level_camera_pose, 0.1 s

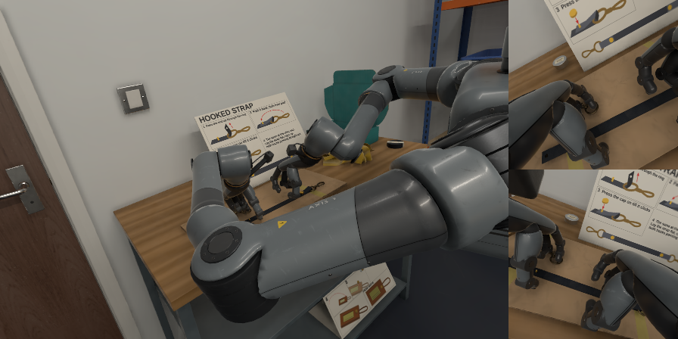R 33 407 739, -24 96 -17, -46 5 89, 19, tips 17 22 108, 26 71 109, 6 43 75, -13 41 66. L -70 432 706, 28 96 1, 57 -16 -80, 41, tips 17 -6 119, 27 -83 120, 6 -44 75, -13 -40 67. Base. Camera 456, -6 39 92, 99 14 0
R508602435476596483454505589019t500500500i500500500m500500500r500500500 L482608427528596501557484420041t500500500i500500500m500500500r500500500 B500500500

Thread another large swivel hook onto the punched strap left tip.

Rm500500499 L481608430528596501557484420044i500496500m500500499r500499499
